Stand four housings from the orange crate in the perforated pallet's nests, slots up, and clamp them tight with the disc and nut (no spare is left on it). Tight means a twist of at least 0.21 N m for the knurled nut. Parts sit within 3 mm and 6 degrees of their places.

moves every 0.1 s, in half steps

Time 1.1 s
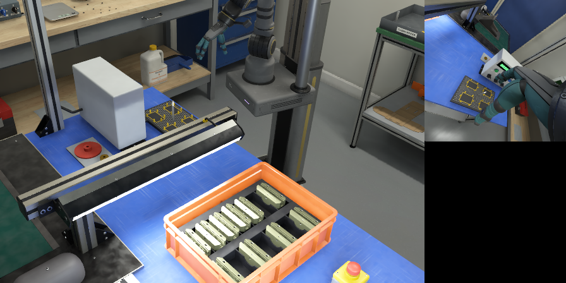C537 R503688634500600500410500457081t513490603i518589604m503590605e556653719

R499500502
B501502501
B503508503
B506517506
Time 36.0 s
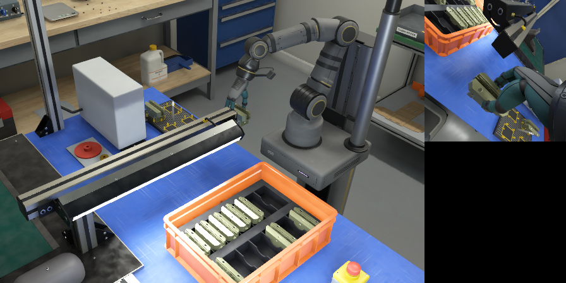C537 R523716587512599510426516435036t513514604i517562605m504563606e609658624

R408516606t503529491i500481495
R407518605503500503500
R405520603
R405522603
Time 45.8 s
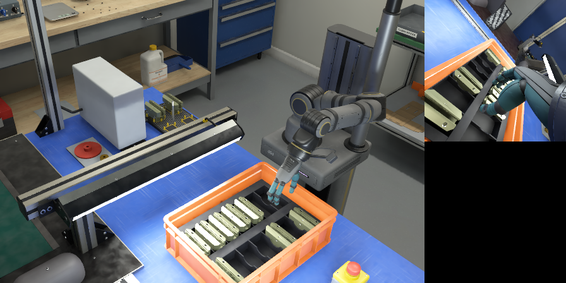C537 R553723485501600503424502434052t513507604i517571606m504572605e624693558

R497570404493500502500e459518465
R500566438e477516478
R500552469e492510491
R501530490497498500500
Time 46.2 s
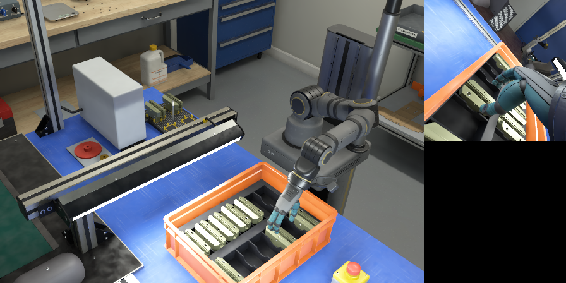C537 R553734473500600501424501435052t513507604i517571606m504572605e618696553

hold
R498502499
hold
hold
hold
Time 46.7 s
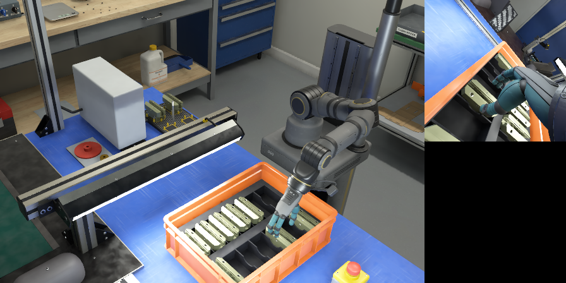C537 R553736472500600500425500434052t513507604i517571606m504572605e618696553

hold
R497498503
hold
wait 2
R499518502
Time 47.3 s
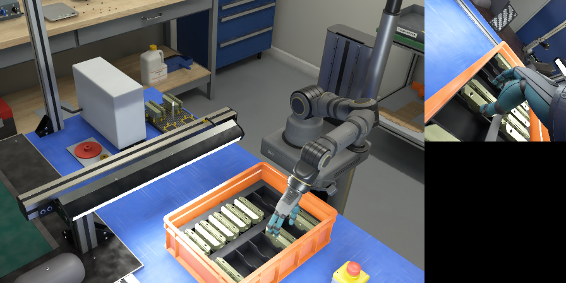C537 R553736472500600500425500434052t513507604i517571606m504572605e619695553

R497536503e503502500
R497548503e502498501
R497546500e502498501
R497532500
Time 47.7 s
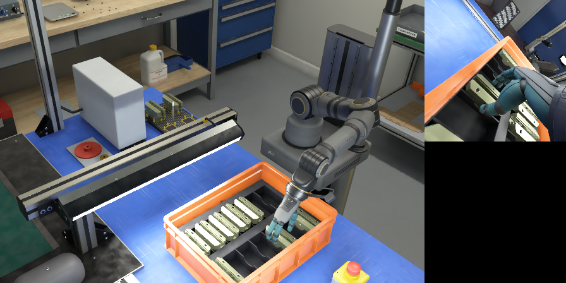C537 R552744472500600500425500434052t513507604i517571606m504572605e619695553

hold
R499504502
hold
hold
Rt500506500i500495500m500494500
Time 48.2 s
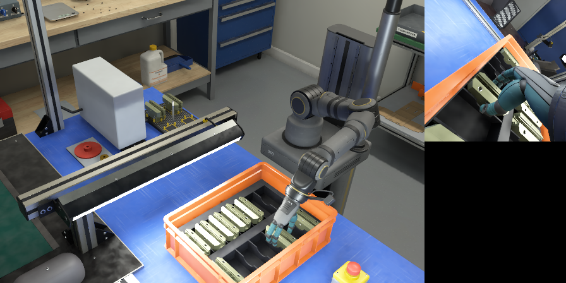C537 R552745472500600500425500434052t513507604i517571606m504572605e619696553

Rt500511500i500490500m500489500
Rt500512500i500489500m500488500
Rt500505500i500498500m500499500
Rt501515497i500492498m500498499
Rt502529491i500483495m500493497
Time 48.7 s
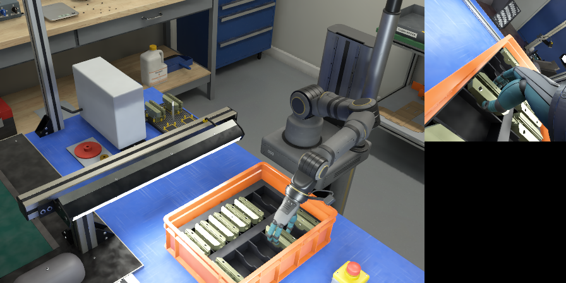C537 R553745473500600500425500434036t513515605i518564605m504565605e619696553

Rt503535487i500478493m500489496
hold
R499490502t504536486i499475492m500485496
R499478502
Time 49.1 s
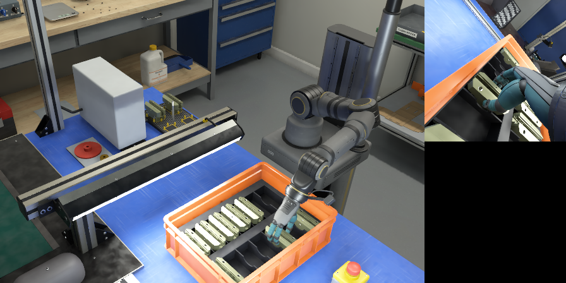C537 R552745473500600500425500434035t513517604i518564605m504564605e619696553

R497460500
R499444502t504534487i499476493m500486496
R499438502t503532488i499478493m500487496
R499444502t503531489i499479494
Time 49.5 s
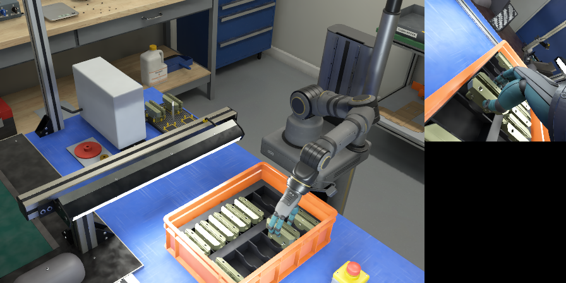C537 R553736473500600500425500434035t513516605i518563605m504564605e618693554

R499460502t503530490i499480495m500488497
R497478500t503529490m500489497
Rt503529491i499481495
Rt503528491
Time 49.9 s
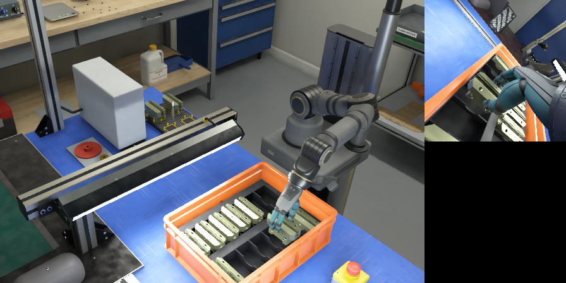C537 R552732472500600500425500434035t513516605i518564605m504564605e617691554

hold
hold
Re504514495
Re508532491
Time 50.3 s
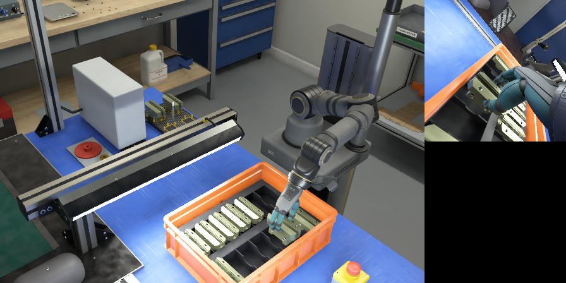C537 R552733472500600500425500434035t513516605i518564605m504564605e617692554

Re510556482
Re508564481
R497496503e504568480
R498484509e504534493
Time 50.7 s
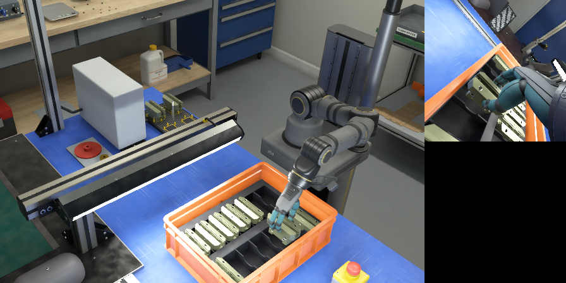C537 R552732472500600500425500434035t514516605i518564605m504564605e619702551

R499466517e505496504
R501448545498500499500e521448528
R501440579e536420554
R501440608e549418570
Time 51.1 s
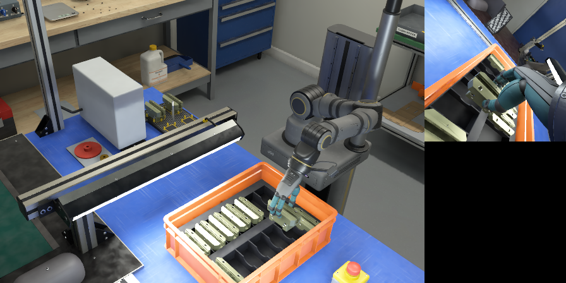C537 R553724481500600499425500434035t514516605i518564605m504564605e622697555

R501440623
R501442629
R502448635
R501460639e548486564
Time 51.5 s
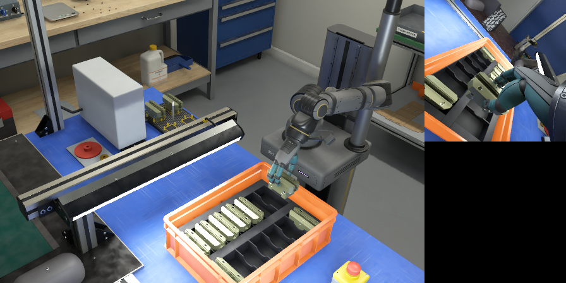C537 R553715503500600499425499434035t514516605i518564605m504564605e630687568

R501472642e548516545
R500484641503502500500e546548520
R498492642e538566501
R491498641e525562489
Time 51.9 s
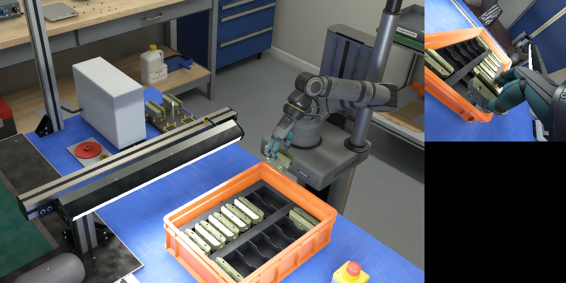C537 R553713527500600499424500435035t514516605i518564605m504564605e638692573

R485500642e512542489
R474502640e499512492
R462502638503500500500e490476502
R451502634
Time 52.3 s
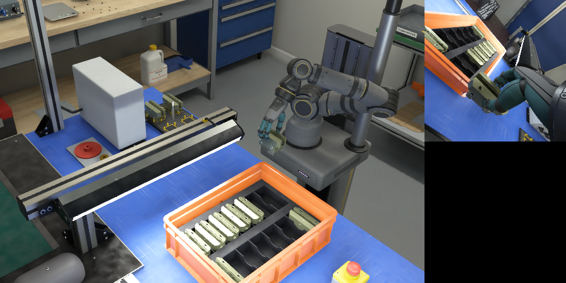C537 R549713551500600499424499435035t514516605i518564605m504564605e639696572

R440502630
R429500626e441416495
R418502619e421406494
R411504616e408400501
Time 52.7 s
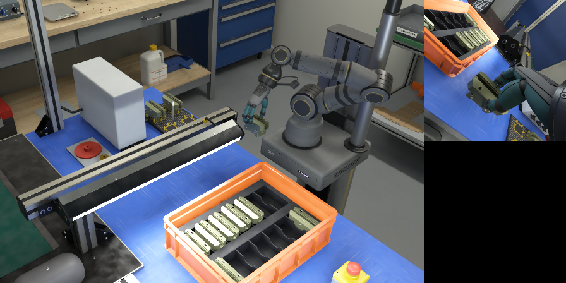C537 R537714572500600499425500434035t514516605i518564605m504564605e631682573

R408506613t501528491i499481495e398400516
R406512612e391404534
R406516609e388410550
R404522608e387420567
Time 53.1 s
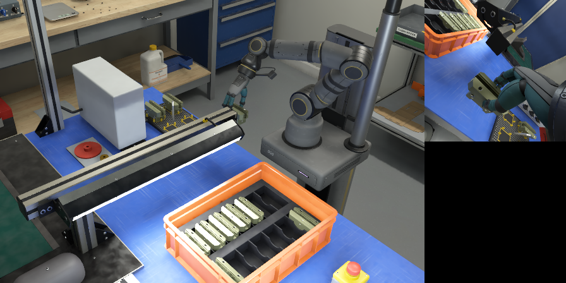C537 R521716590501600500424500434035t513516605i518564605m504564605e613665578

R404528605503500503500e389430582
R403534604e391444596
R404538602
R404536602
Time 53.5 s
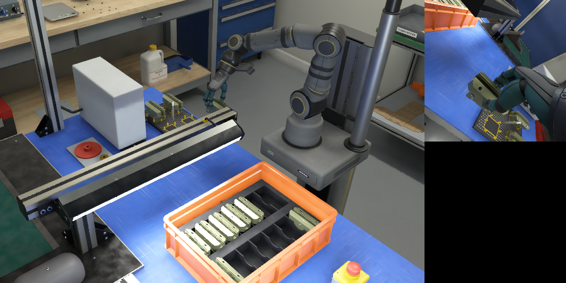C537 R505722608501600500425501434035t513516605i518564605m504564605e593654593

R404534602502502501500
R405534603
R410538602
R425558586
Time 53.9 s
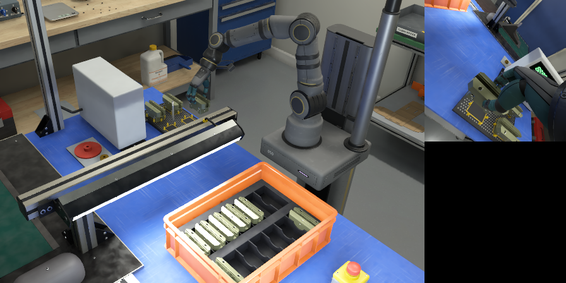C537 R490729625501600500424501435035t513516605i518564605m504564605e577654615

R444580563
R466584534
R484570516
R495542503
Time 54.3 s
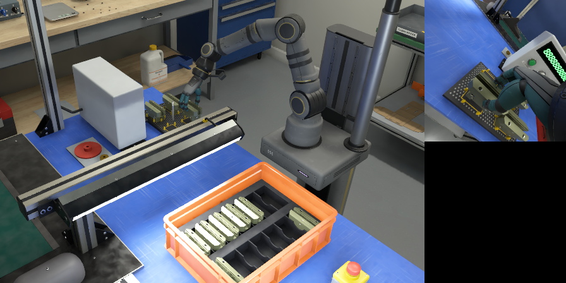C537 R484743631501600500424501435035t513516605i518564605m504564605e568659627

hold
R498504499502500501500
R498498499
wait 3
R497504497
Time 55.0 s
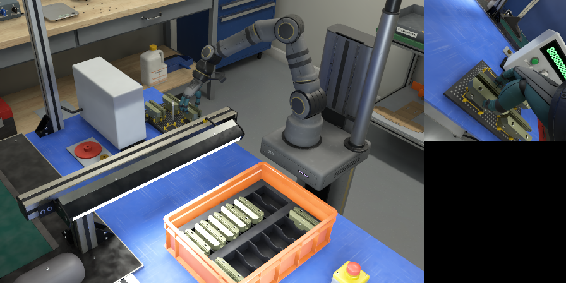C537 R484744631500600501424501435035t513516605i518564605m504564605e567660628

R495512496502498501500
R495516496
R497516497
R500514497
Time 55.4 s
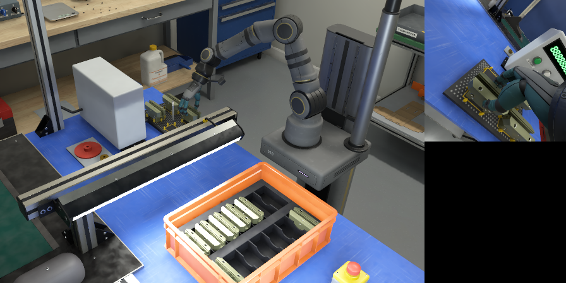C537 R484747631500600502425501434035t513516605i518564605m504564605e566660629

R500512500
R500508500
hold
hold
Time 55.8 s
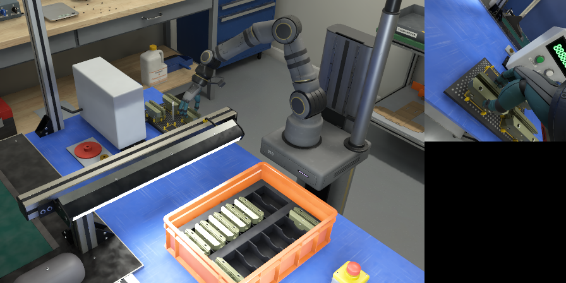C537 R484749631499600502425501434035t513516605i518564605m504564605e565661630

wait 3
R500500497
hold
hold
R500500497t501522494i499486497m501491498
Rt500508499i500495499m500497499
R500498497t500499500i500501500m500501500
Rt500499500i500501500
Rt500499500i500502500m500502500
Rt500499500i500502500m500502500
Rt501494499i500505500m500506500
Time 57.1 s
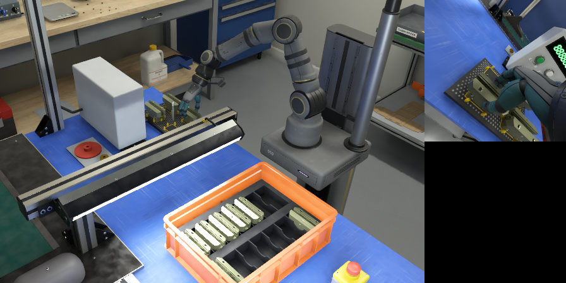C537 R484749631499600502425501434041t512513605i517566605m504566605e565661630

Rt501491499i500507500m500507500
Rt500494500i500504500m500504500
Rt500498500
R500486500
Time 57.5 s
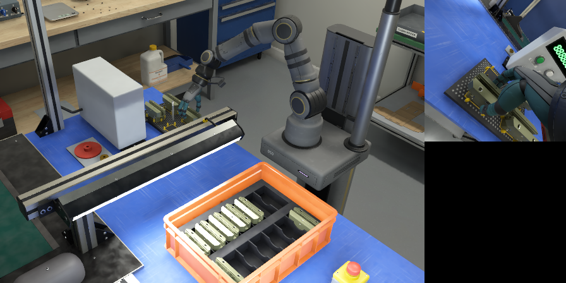C537 R484749631499600502425501434053t513506604i517572605m504572605e566661630

R500466500
R503432497
R506406490
R524396471
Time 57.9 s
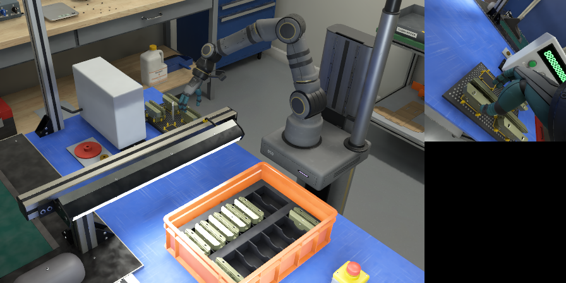C537 R484739630499600502425501434053t513507604i517572605m504572605e569658625

R545402449501500498500
R567422426
R580442411501500496500
R587458403e583492379
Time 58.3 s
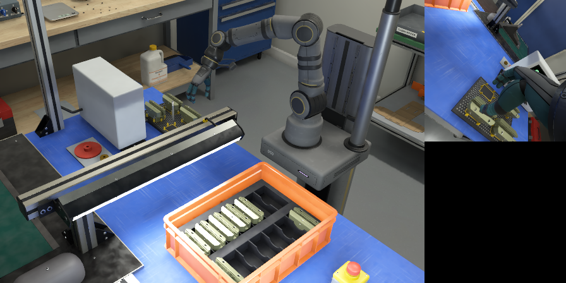C537 R494724620500600503425502434053t513507604i517572605m504572605e581653610

R589466400501500496500
R590470398501500496500
R590472398502500494500
R590474398e599548400
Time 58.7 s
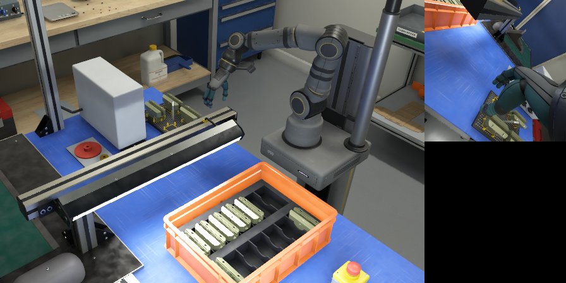C537 R510719603501600504424504435053t513507604i517572605m504572605e597656589

R589476397500500494500e602560413
R587480396500500494500e601570426
R586484395e602578444
R586488395501500496500e600582459
